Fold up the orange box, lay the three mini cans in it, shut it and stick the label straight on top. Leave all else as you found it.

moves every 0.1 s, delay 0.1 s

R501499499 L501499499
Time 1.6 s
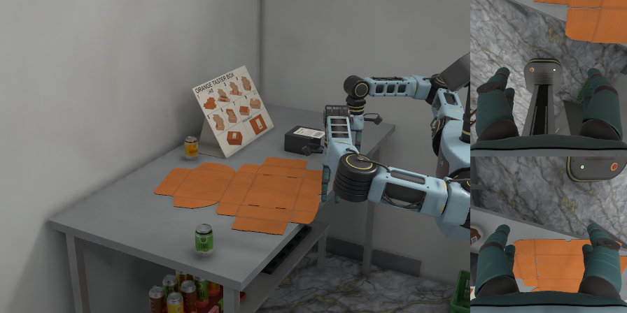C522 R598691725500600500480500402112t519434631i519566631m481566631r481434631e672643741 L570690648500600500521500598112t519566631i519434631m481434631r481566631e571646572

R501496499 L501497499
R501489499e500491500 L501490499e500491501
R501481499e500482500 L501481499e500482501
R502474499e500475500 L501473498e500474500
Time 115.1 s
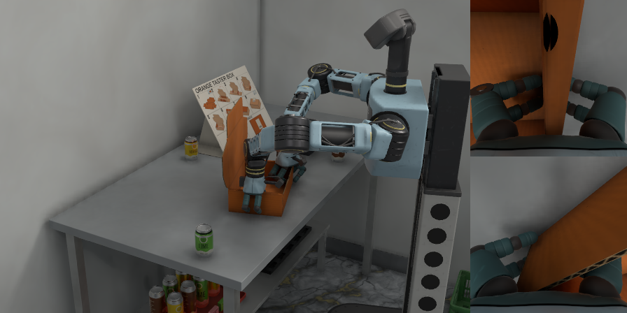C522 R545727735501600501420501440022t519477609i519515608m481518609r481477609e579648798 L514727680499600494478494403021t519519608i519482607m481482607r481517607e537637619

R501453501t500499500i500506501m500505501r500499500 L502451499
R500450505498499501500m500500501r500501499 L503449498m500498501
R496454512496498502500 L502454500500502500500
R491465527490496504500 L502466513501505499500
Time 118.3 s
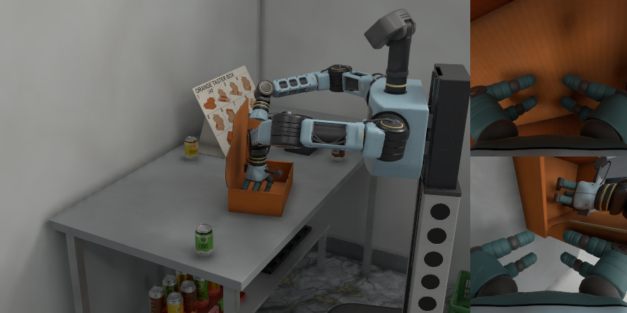C522 R515697755484570431483429432034t519475609i519526610m481525610r481475610e599652811 L517729708500600500447500415033t519525609i519476609m481476609r481525609e536643641

R494501504 Lt500502502i500496503
Ri500499499 Lm500496503
R499500499501500501500
hold
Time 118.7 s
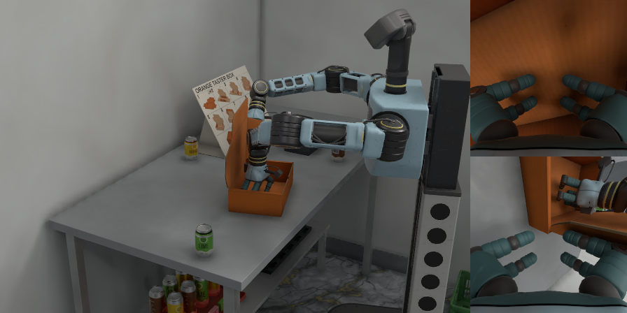C522 R513698756486571431484429431034t519475609i519525610m481525610r481475610e596652810 L517729708500600500447500415033t519525610i519476609m481476609r481525609e536643641

hold
Li500495503
R496500505 L501501498m500495503r500503502
R489501514 L501490499e500493500
R491500523 L500474498e501483496
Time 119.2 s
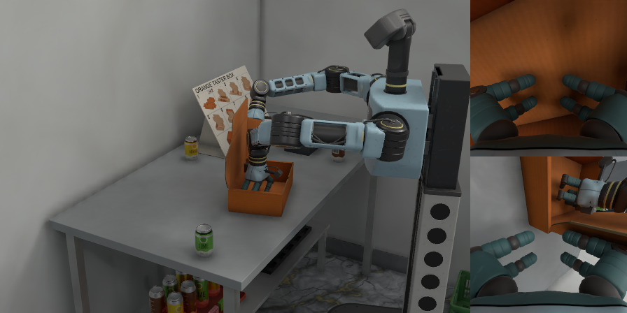C522 R513698757486571431485430431033t519475609i519525609m481525610r481475610e596652810 L517729708500600500447500415033t519525610i519476609m481476609r481525610e536643641

R505498530502501501500 L500454498i500499500m500499500r500500501
R524496531503501503500 L500443495t500494497i500510495m500510495r500491496
R539493529505502505500 L501441494t500499498i500502498m500502498r500498498
R547493518507501505500 L499451484503500499500t500494497i500509496m500509496r500491495
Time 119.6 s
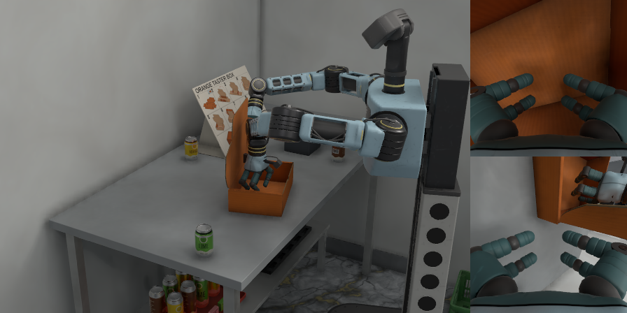C522 R513698766485572432485430430033t519475609i519525609m481525610r481475610e598652811 L517717708500600500448500415035t519525611i519474611m481474611r481525611e536636638

R550493502509501504500 L497465470508498498500t500502500i500497500m500497500r500503500
R547494482511500503500 L496479452514496498500
R543495464513500501500 L496487436520494497500i500496501m500496501
R535498448515499499500 L494493426522493497500
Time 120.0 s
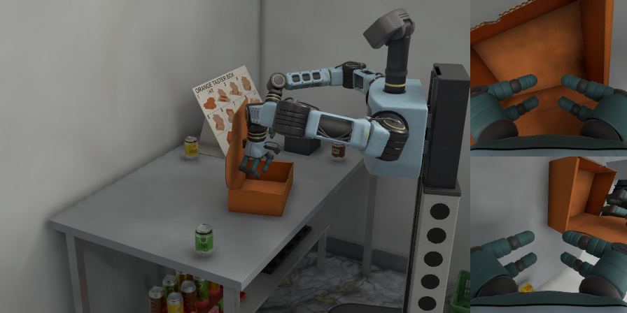C522 R528696770479577439488436424033t519475609i519525609m481525610r481475610e615650816 L516704700501600507449506414031t519524609i519477609m481477609r481523609e538630625

R526502437517499497500e483494498 L490498420523493496500
R513508428520499495500e452494491 L482503421521492496500
R498513424522500493500e422493478 L473507424520492495500
R483519424524501491500e400493460 L463509432517492495500
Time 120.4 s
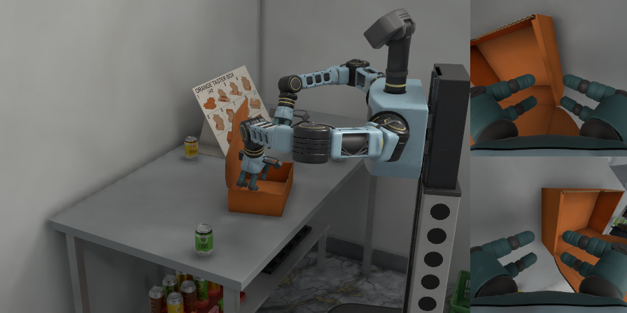C522 R538697751481587455487452413033t519475609i519525609m481525610r481475610e613648816 L513702676502594533457530415034t519525609i519475609m481475609r481525609e549636592

R469524428525501489500e392492439 L455509443515492495500
R459525435525502488500 L449507459512492495500
R452522444523502489500 L445504475509493495500
R459521457519503491500 L445501492506494495500
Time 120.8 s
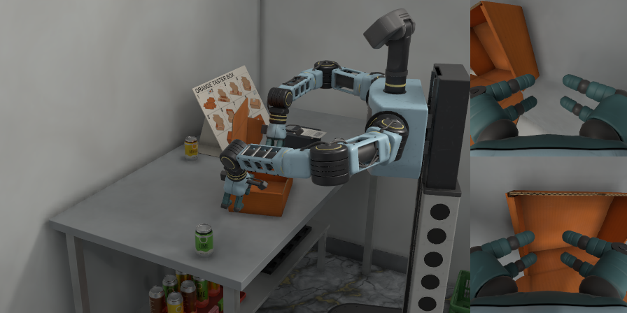C522 R530704728492598482482481403033t519475609i519525609m481525610r481475609e580645799 L500705656504586550467549419034t519525609i519475609m481475609r481525609e557643582

R473524473512502494500 L448498509504494495500
R488533488507502497500 L457495526502495494500
R497544498 L469493541500496494500
R501549502e498521493 L484492553498497494500
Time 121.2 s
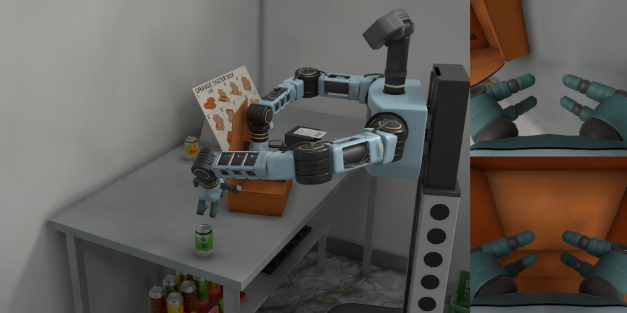C522 R519713716501600500479500402033t519475609i519525609m481525610r481475609e564647777 L482705655506582556476556421034t519525609i519475609m481475609r481525609e547645593

R502545502 L500493560497498494500
R502535501 L509495552497498495500e488494531
R502524501 L510496533e494493518
R502514501 L514499511504499498500
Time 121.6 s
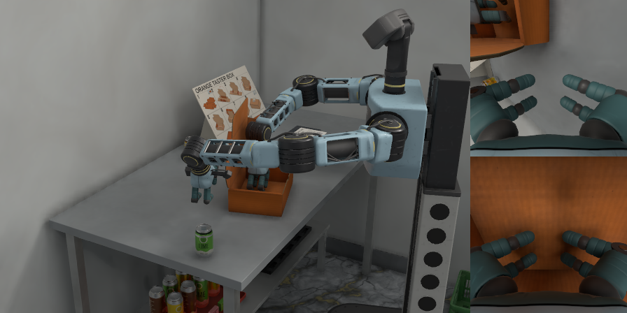C522 R519728716501600501479501402033t519475609i519525609m481525610r481475609e564653775 L478703673511583555482556419034t519525609i519475609m481475609r481525609e540645608

R502510501 L524501494512500498500
Ri500501501m500501501 L536503488516500497500
Rt500499501r500499501 L545503491515500497500
L548497499511499497500
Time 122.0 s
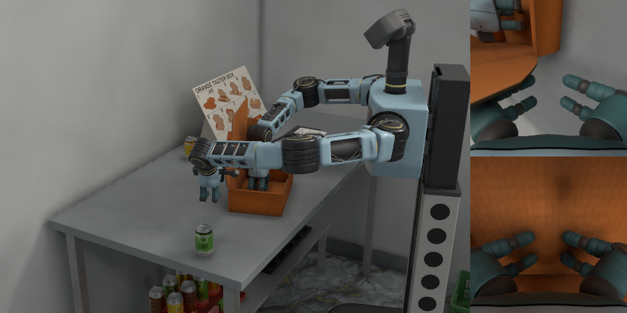C522 R519729716500600500479501402032t519476608i519524608m481524608r481476608e564654775 L485703674513577562484563424034t519525609i519475609m481475609r481525609e543645601

Rt500499502i500502502m500502502r500499502 L547486507506496498500
Ri500502503m500502503 L542478518504492499500
Rr500498502 L536475532505489499500i500498501
Rt500498502 L521482527
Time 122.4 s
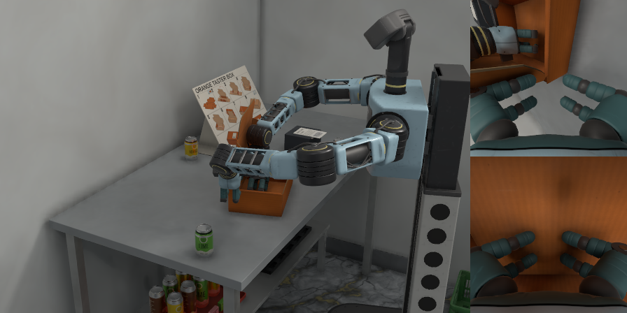C522 R519729716500600501479501402032t519476609i519524608m481524608r481476609e564654775 L500700675511571570489570430032t519525609i519477608m481475609r481525609e551645589

Ri500503503m500503503r500498502 L501492505502499499500i500498501
Rt499498502 L485501484499505500500i500498501
Rt499498503m500503504r500498503 L479506478497508500500
Ri500504504m500504504 L479506482497508501500
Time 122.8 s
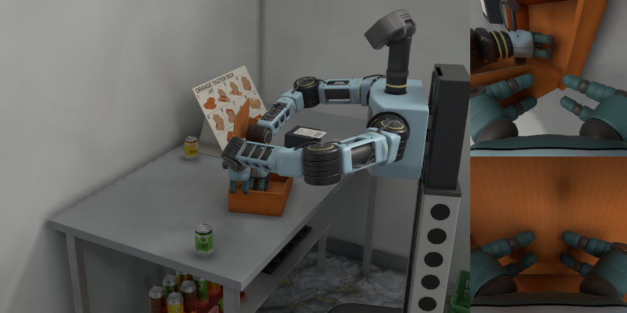C522 R519729716500600501479501402032t519475609i519524608m481524608r481476609e564655775 L503696679508568573493573432034t519525609i519475610m481475609r481525609e553644587

L480505489497507501500
L484504495498506501500
Rt501497503 L490502498
Ri500505504m500505504 L495501500i500500499
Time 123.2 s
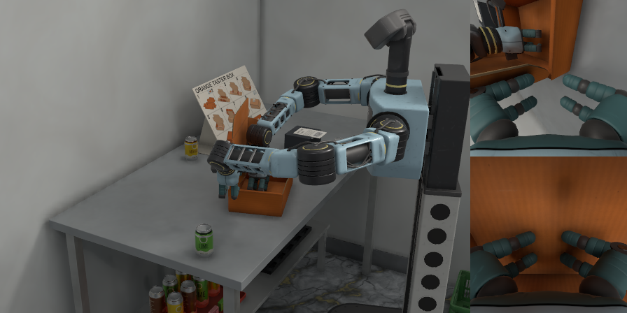C522 R519729716500600501479501402031t517476609i519524609m481524609r481476609e564654775 L497697674514570570486571431035t519525609i519474610m481475609r481525609e549645591

Rt501496503r500497503
hold
Ri500506504
Rm500506504
hold
Rr500496502
Rt500496502i500507503
Rm500507503
Rm500507504
Rt500495503i500507504
hold
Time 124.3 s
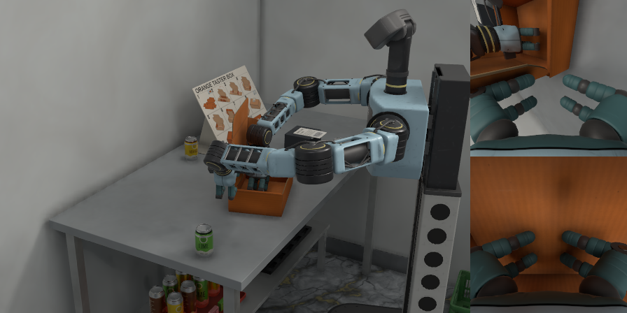C522 R519729716500600501479501402032t519476609i519524609m481524609r481476609e564654775 L496698674515571569485571431034t519525609i519475609m481475609r481525609e549645592

Ri500507504m500508504
R502506502i500508504r500495503 L498501500
R501487502 L490501497
R501465501m500508504 L482501492
R500451500t500499501i500502502m500502502r500499501 L483499480497500500500
R501448499t500507496i500489494m500489494r500510495e500474504 L492496468495500500500
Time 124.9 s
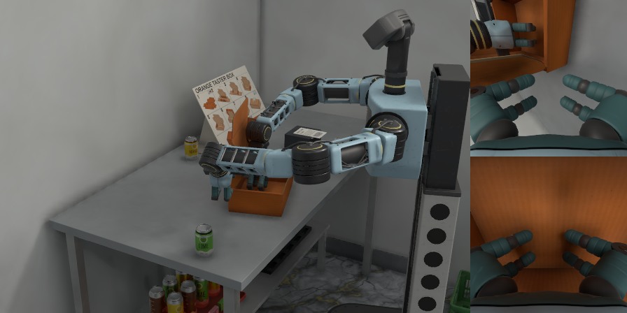C522 R519723716501600500479501402040t519472612i519529613m481529613r481472612e564653775 L492698672515571569485571431034t519525609i519475609m481475609r481525609e548646593

R505458504499500500500t500502498i500498498m500498498r500502498 L507494460492500500500
R511468512t500501499i500499498m500499498 L519494459489500500500
R521476528497500501500t500499500i500502500m500502500r500498500 L533495465486500501500
R531479543495500501500r500499500 L545495470483500502500
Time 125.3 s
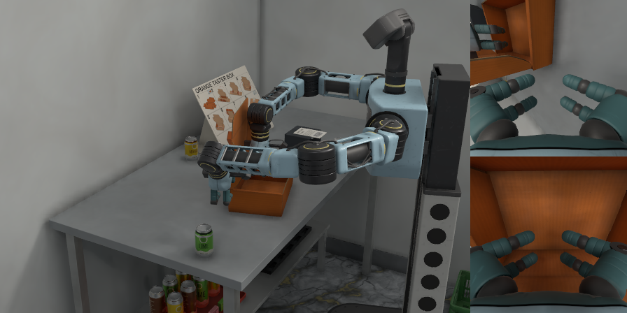C522 R520709718500600500479500402034t519475610i519525610m481525610r481476610e565646779 L494697659515577562486564425034t519525609i519475609m481475609r481525609e551644589

R539480556493500501500 L557494474480500504500
R543479562492500501500e558496562 L565493474478501505500
R544480565492500501500e567497558 L568493473475501507500
R543481566492500501500e576497552 L564493472475501508500
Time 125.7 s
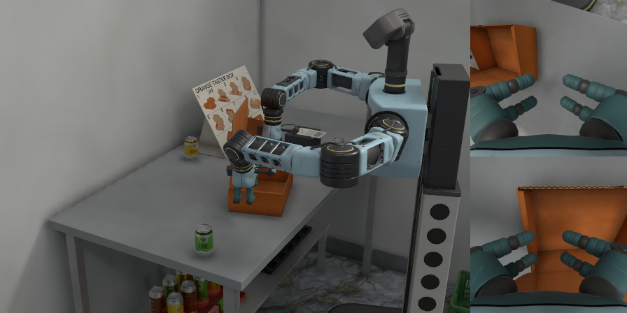C522 R532703736498600492479492403034t519475610i519525610m481525610r481475610e578644797 L512695650511589544483545412034t519525609i519475609m481475609r481525609e563641578

R542483568492500501500 L546496480482501506500e526502485
R541485569491500501500 L525498489490501503500e512503493
R541486569491500501500 Le501498500
R538488566491500501500
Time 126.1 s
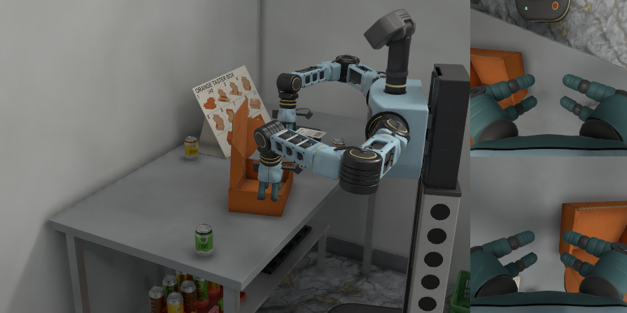C522 R545697758496598482479481404034t519475610i519525610m481525610r481475610e605643814 L526694643504596526480526406034t519525609i519475609m481475609r481525609e574642571

R528491547 L501500500
R516495525
hold
hold
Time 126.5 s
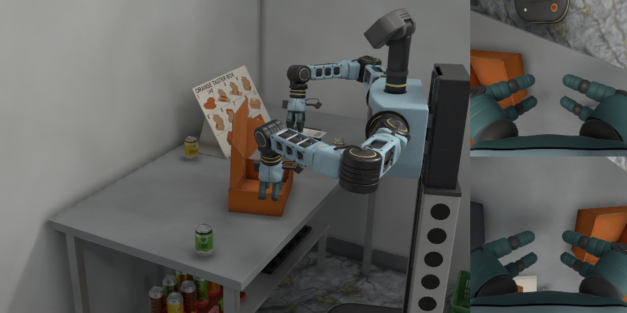C522 R554694773495597475479475406034t519475610i519525610m481525610r481475610e626645817 L526694643505597525480526406034t519525609i519475609m481475609r481525609e573642571

hold
hold
hold
hold
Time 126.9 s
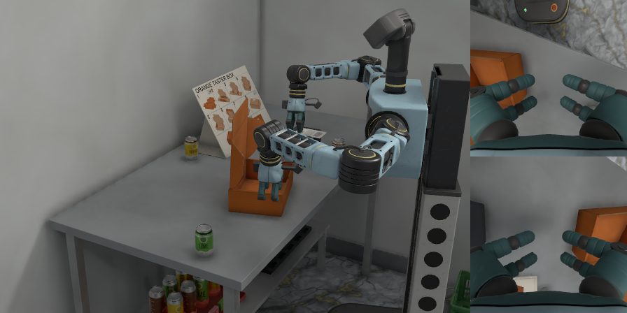C522 R554694773495597475479475405034t519475610i519525610m481525610r481475610e626645817 L526694643505597525480526406034t519525609i519475609m481475609r481525609e573642571

R502500501 L503499499
hold
R503499501
R502499500
hold
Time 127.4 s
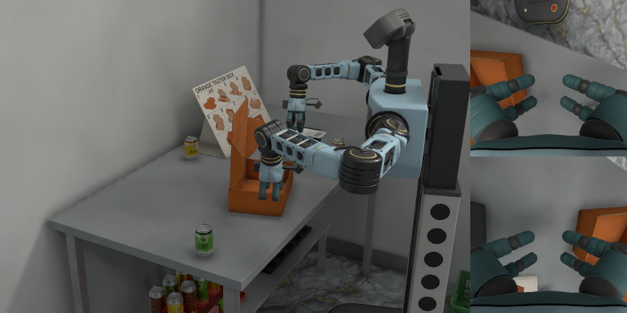C522 R554694773495597476479475405034t519475610i519525610m481525610r481475610e627645817 L526694643505597525480526406034t519525609i519475609m481475609r481525609e574642571

hold
Lt500501502i500499502m500498502r500501502
Lt500509511i500491511m500490511r500509511
Lt500522519i500476520m500476520r500524520
Lt500534518i500468519m500468519r500532519
Lt500528510i500472512m500473512r500528512
